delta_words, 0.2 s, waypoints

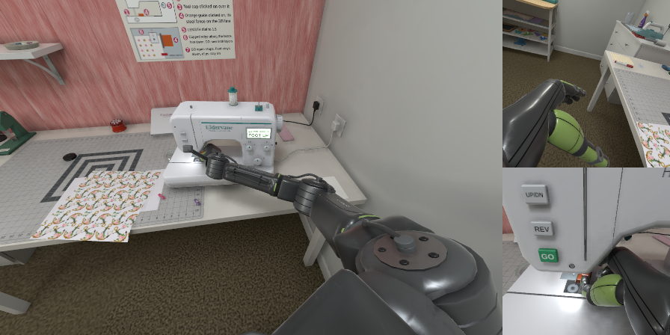R -203 504 615, -58 73 35, 24 -26 94, 0, tips 21 57 114, 21 99 126, 5 40 64, -10 38 59, -22 38 54. L -568 432 90, -33 62 71, 91 1 42, 96, tips 15 12 123, 21 -106 124, 4 -106 125, -13 -107 122, -28 -104 102. Base. Head -35 42. Camera 596, 0 67 75, 100 0 0

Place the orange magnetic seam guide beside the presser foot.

R up 1 ccw 1 open 1t500500499i500504498m500500500r500500500l500500500 L right 0 B500500500
